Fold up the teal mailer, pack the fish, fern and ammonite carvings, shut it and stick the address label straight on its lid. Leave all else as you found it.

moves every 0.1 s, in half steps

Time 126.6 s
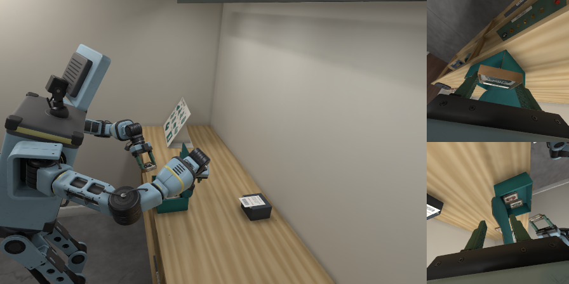C525 R492672520490580559401498486050e444647435 L435698583546578458558509581076e349678652

L570504418499540492500
L570506418499538492500
L572508419500538493500
L571508421500536493500
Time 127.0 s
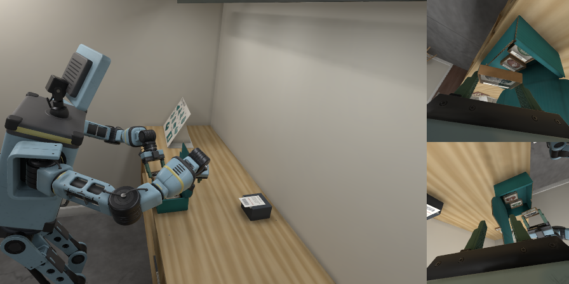C525 R492672520490580559401498486050e444647435 L448700567537576447577507564076e368681639

L571508421500536493500
L570508422500536493500
L570510422502538491500
L564510426500536493500
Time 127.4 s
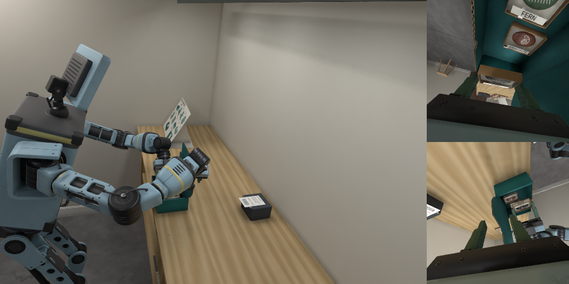C525 R492672520490580559401498486050e444647435 L465702548523575438593501537076e386679622

L540506455499520494500
L514502485500506497500
hold
L499498504
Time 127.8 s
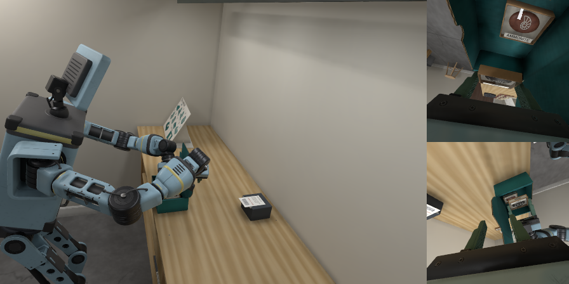C525 R492671520490580559401498486050e444647435 L468702544521574436595500531076e391677615

hold
hold
hold
hold
R501506506 L500540500
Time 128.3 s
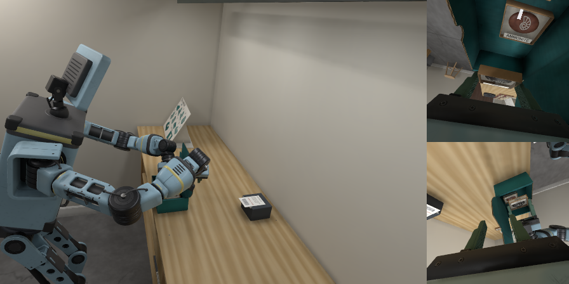C525 R492672520490580559401498486050e444647435 L468702544521574437595500531076e391677615

R503510510 L502578497e489528491
R504510508 L504588491e491530486
L507572488
L503558490
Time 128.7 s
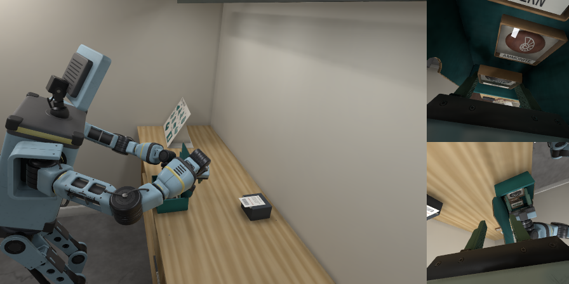C525 R493673521490580559401498486050e444648436 L469719543521574437595500531076e389683612

L501544496
L500530500
L499518502500500500515
L500508500
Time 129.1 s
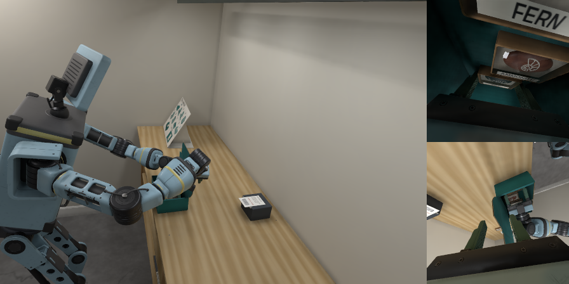C525 R493673521490580559401498486050e444648436 L469726542521575437595500531076e388686610

hold
hold
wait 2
L500494500
L500454500
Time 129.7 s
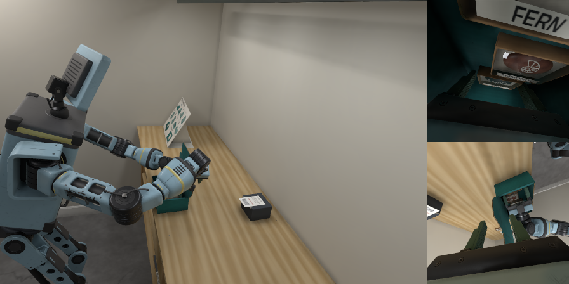C525 R493673521490580559401498486050e444648436 L469726542521575437595500531091e388686610

L500410500
L499388502
L497388500498498503460
L494388498488490516460e517454513
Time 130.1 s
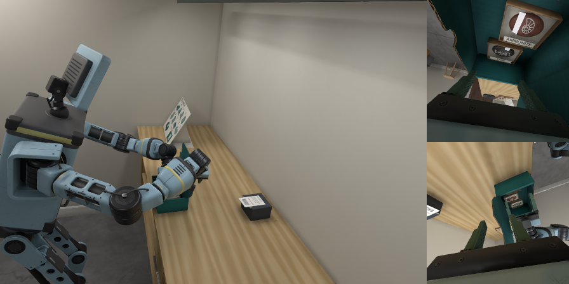C525 R493673521490580559401498486050e444648436 L469708542521574437595500531091e391678613

L487390497477482530460
L480390500472478539500
L477392500472478544500
L473390502472478547500
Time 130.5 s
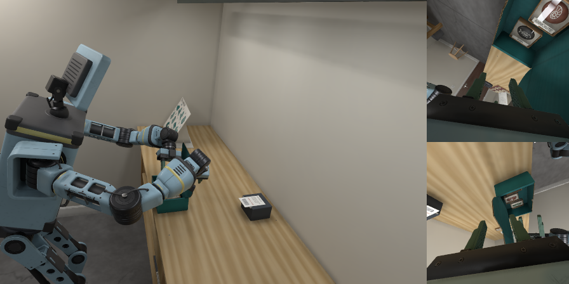C525 R493673521490580559401498486050e444648436 L465681542513566426585532543050e394671615

L469392504474478551500
L469396511474478553500
L471402515475478559500e503470515
L474416521477478560500
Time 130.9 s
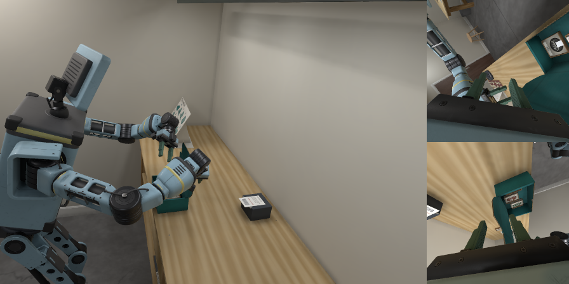C525 R493673521490580559401498486050e444648436 L460661544504555416561565545050e395665618

L481428525479478560500
L487440530481478561500
L494450534480478563500
L501462538480476563500
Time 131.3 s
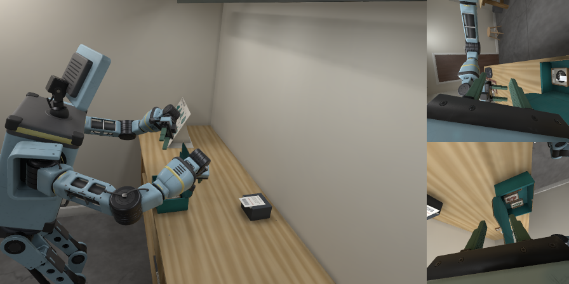C525 R493673521490580559401498486050e444648436 L456645550496539408512591539050e395662621

L506474545483476562500
L512484550484478561500
L517494553483478562500
L523504555481476561500e482506524
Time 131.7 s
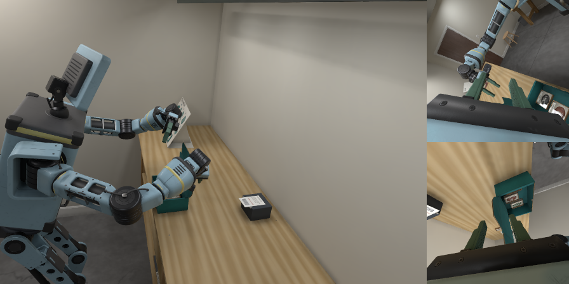C525 R493673521490580559401498486050e444648436 L458641559497527404470592527050e392662624

L525512559482476559500
L526520565482476559500
L526528568481476561500
L528536572481476561500
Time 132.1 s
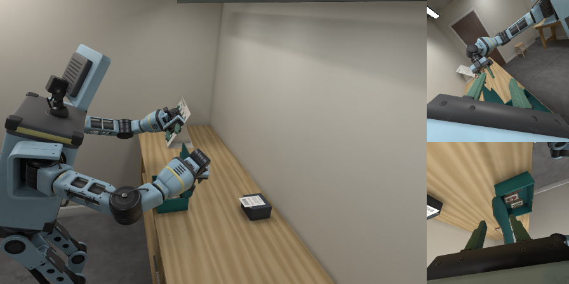C525 R493673521490580559401498486050e444648436 L463644573506514401429571506050e388665629

L527542576481476561500
L525550579479476560500
L522556580479476560500
L518558582478476559500
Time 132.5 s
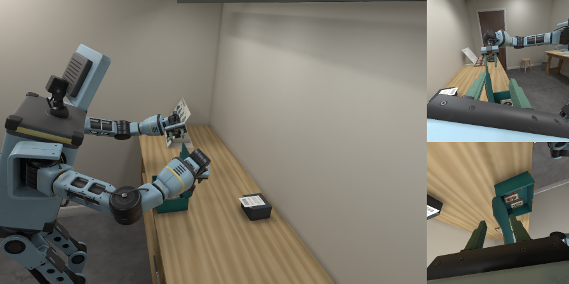C525 R493673521490580559401498486050e444648436 L469655591521504402405526480050e383669633

L515556579479478554500
L508538552487486533500
hold
L500500500499500502500
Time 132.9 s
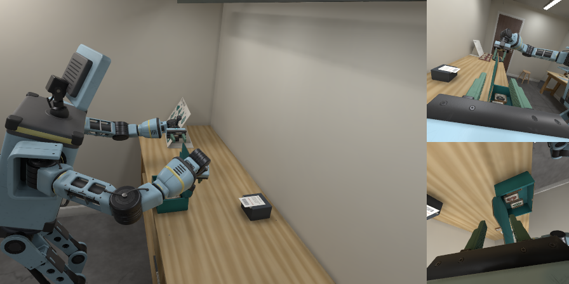C525 R493673521490580559401498486050e444648436 L471663603531500405405498469050e380671636

L500500497500500500500
hold
hold
hold
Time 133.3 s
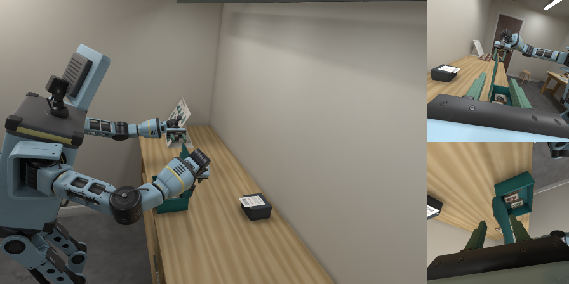C525 R493673521490580559401498486050e444648436 L471663602531500405405498469050e380671636

hold
R498534526 L517500465500500500494e510498490
R494564551499500502472 L531502430499500502500e521500476
R493572555 L533502424e523506473
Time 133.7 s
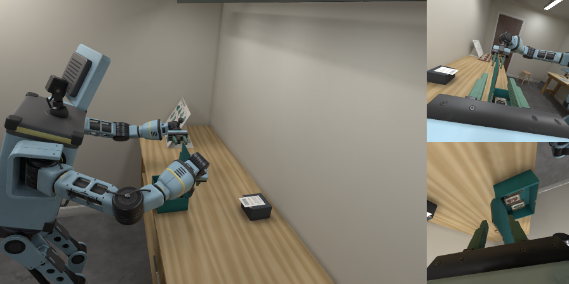C525 R492682528489580558401498485037e445651439 L475663593531500405405497469044e382671633

R494556544500500500460 L524500443e516506479
R495534524500500500471 L510500467e509504489
hold
hold
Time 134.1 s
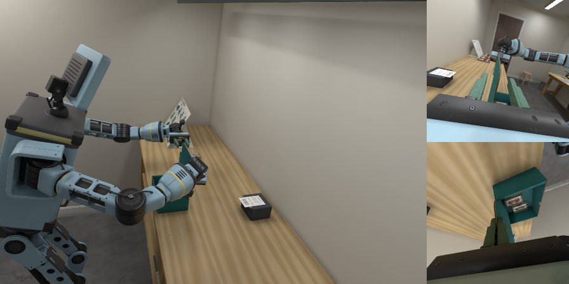C525 R491687532489580559401497485003e446654443 L477663587531500405405498469044e384672630

L499502502500500500478
hold
L502500501
hold
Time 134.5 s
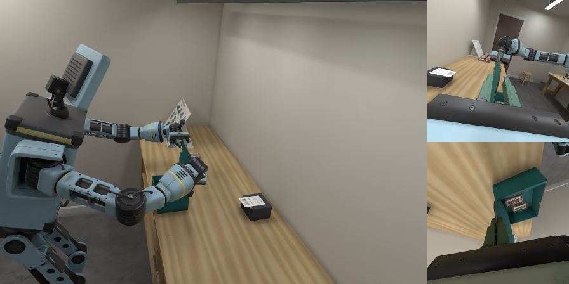C525 R491687532489580559401497485002e446654443 L477663587531500405405498469022e384672630

L500500500500500500478
hold
L500500500
hold
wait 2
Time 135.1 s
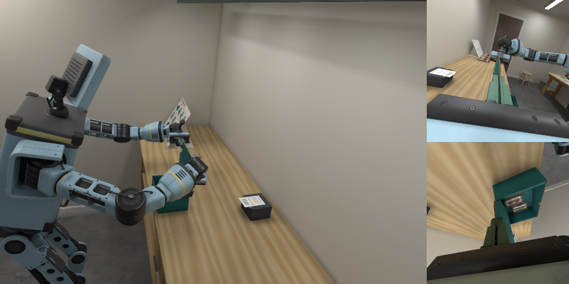C525 R491687532489580559401497485002e446654443 L477663587531500405405497469002e384672630

L498500499502500494500
L486502495512500461500
L472506491524500425500
R499500502 L464514488530500407500
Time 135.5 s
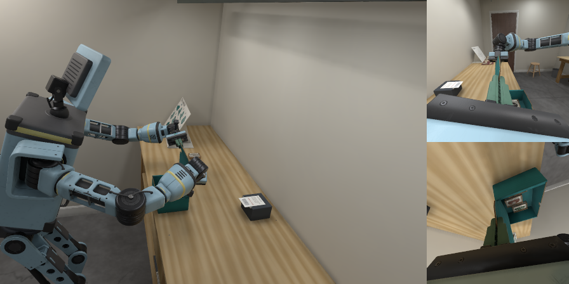C525 R491687532490580559401498485002e446654443 L473664586531500405411534471002e381675631

L466520489530500405500
L470528490531500403500
L476534492530502405500e478536493
L482538494530502405500e483532489
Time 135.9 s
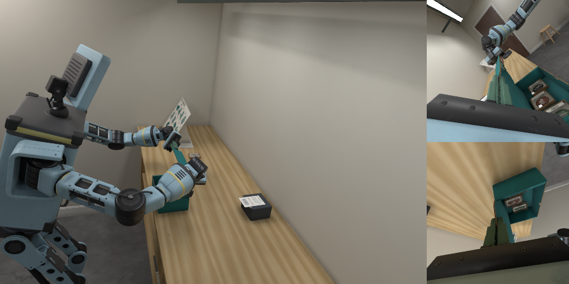C525 R491687532490580559401498485002e445654442 L468668584532500405449584483002e375684631

L486542495530502405500e488532483
L492544497532502406500e494528478
L500546500530502407500e501522476
L508546503530502407500e509514474
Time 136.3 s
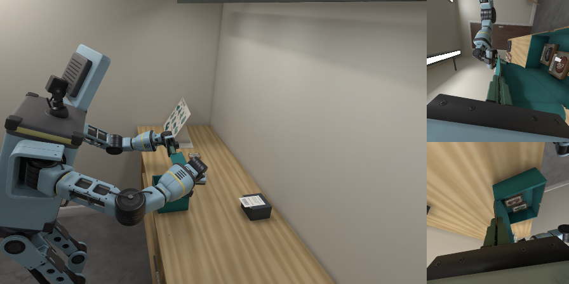C525 R491687532490580559401498485002e446654442 L466677584531499405525596508002e374690627

L515546504532500406500e514508475
L521542506530500407500
L521536506527500422500
L506518502508500483500
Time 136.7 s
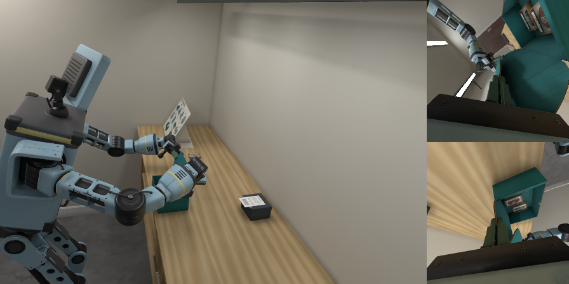C525 R491687532490580559401498485002e445654443 L470682585531500405575562524002e378690622

L486498495486500552500
L479486494474500586500
L481480495471502591512
L486482499475502579500e487492523
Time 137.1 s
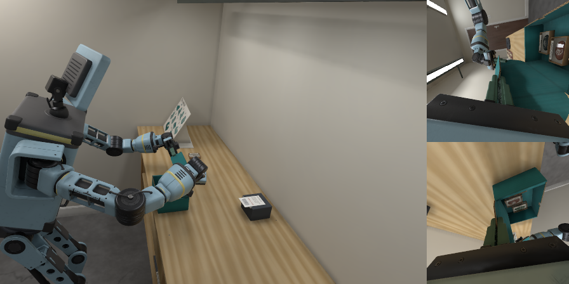C525 R491687532490580559401498485002e446654442 L466678584531500405529595510012e375691625

L490484507481502564540e491488526
L485480536490502543538e493480530
L477486563500506523500e494472534
L477492566520516490500e513452530
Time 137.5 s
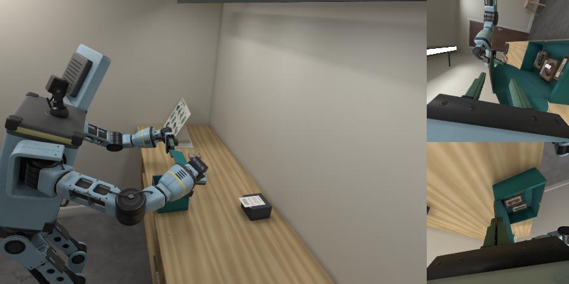C525 R491687532489580559401498485002e446654443 L463675591530503405503600504052e373687631

L484498551540526465500
L487498543548530454500
L487502543551530453500
L489502544552528452500
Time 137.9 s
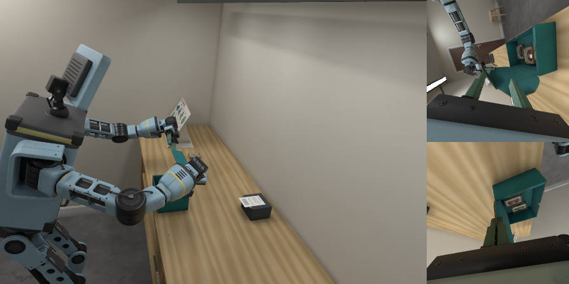C525 R491687532489580559401497485002e446654443 L460674603513532406540585534052e379674635

L493502542550530450500
L502506534549530452500
L512510524551530453500
L521514511551530453500
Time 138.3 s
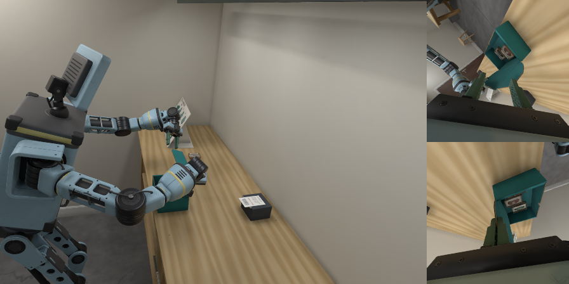C525 R491687532489580559401498485002e446654443 L461676609510561421574548547052e382664636

L529514502549530452500
L535516497550528450500
L536514495547526455500e503488502
L524508495529518472500e500490503
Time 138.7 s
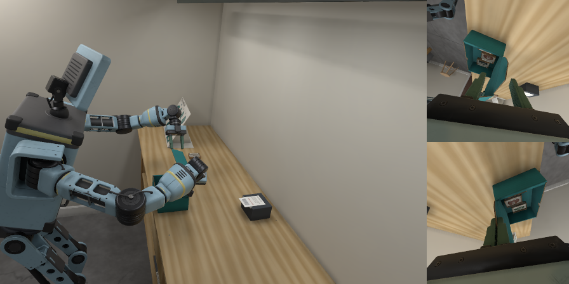C525 R491687532489580559401498485002e446654443 L468679609520580443592505539052e384660636

L508504499
L500500503501500498500
hold
hold
hold
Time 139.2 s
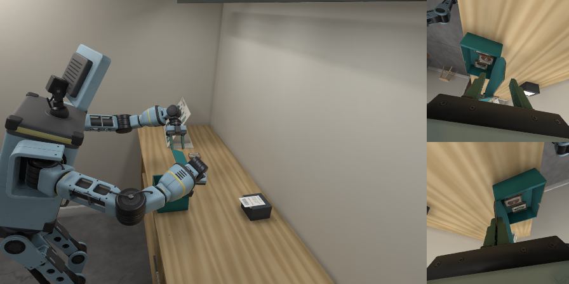C525 R491687532489580559401498485002e446654443 L468679609521580444593503538052e384660636

L508520486
L515538474500500500470
L517548465
L516544469500502500460
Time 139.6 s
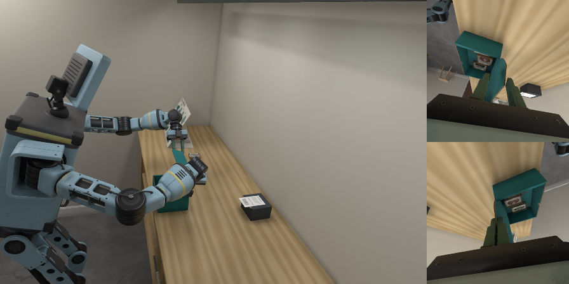C525 R491687532489580559401498485002e446654443 L470684605521580444593503538037e385663633

L509528482500502500470
hold
hold
hold
hold
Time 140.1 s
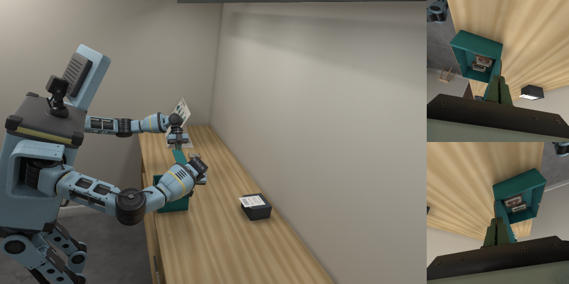C525 R491687532489580559401498485002e446654443 L472689602520580444593502537002e386664632

R500500500500504500500 L498502499500496500500
R493500500500522500500 L492502497500476500500
R486502499500544497500 L486502492501456498500
R477502500500552497500e486492449 L480504487501446498500
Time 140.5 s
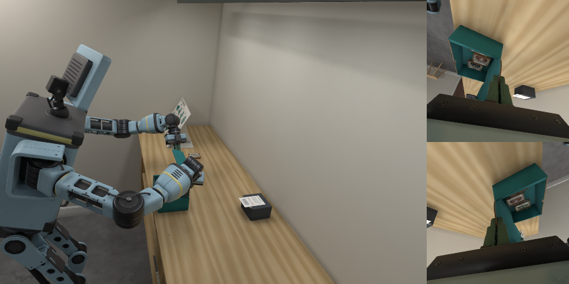C525 R490687532500580560400499501002e444654438 L470689601530580448586501552002e381668636

R476502502500552497500e488486460 L479504484501444498500
R478502506501552498500 L482504484501444498500
R480502507501552498500 L483506482501446498500
R478504509502552497500 L483508479501446498500
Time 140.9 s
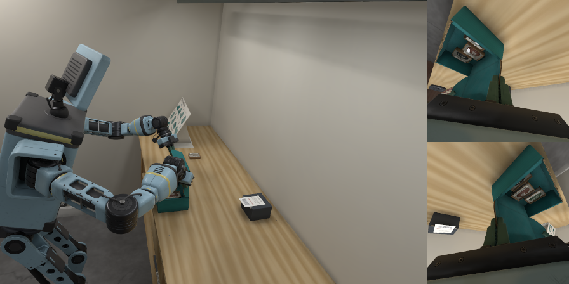C525 R485688533525579556408501539002e442652431 L466689598550579466558499582002e372674641

R477504510502550497500 L484508478501446496500
R477506513504550495500 L487510477501446496500
R479506514504550495500 L488510476499446494500
R479508517504550495500 L491512476498448493500
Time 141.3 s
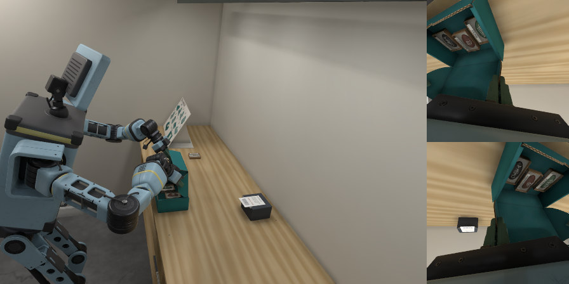C525 R480688534548576544430503571002e443654434 L463689594565576490520496598002e370679639

R481508518506550495500e516514555 L492512474498448493500
R481508518508548493500 L495514474496448492500
R483510519509548494500 L495514474496448489500
R483510522510548493500 L498514473496448489500e531522446
